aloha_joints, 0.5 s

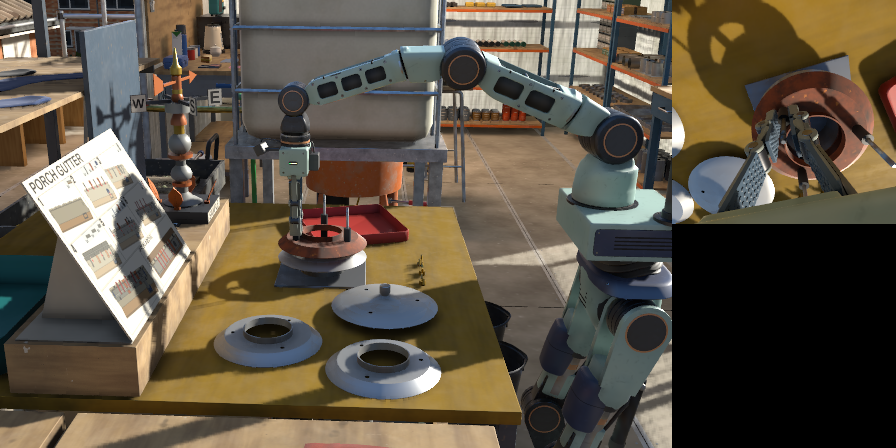R joints -7 60 -12 49 11 72 -2, 700 18 1003, 0 0 -100, -2 -100 0, 15. Torso joints 437. Base. Camera 556 1664 1548, 3 -95 -31, -100 -4 1
[-0.114, 1.050, -0.213, 0.858, 0.193, 1.249, -0.037, 0.11, 0.437, 0.000, 0.000, 0.000]

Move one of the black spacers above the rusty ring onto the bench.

[-0.107, 0.999, -0.214, 0.766, 0.182, 1.389, -0.025, 0.05, 0.437, 0.000, 0.000, 0.000]
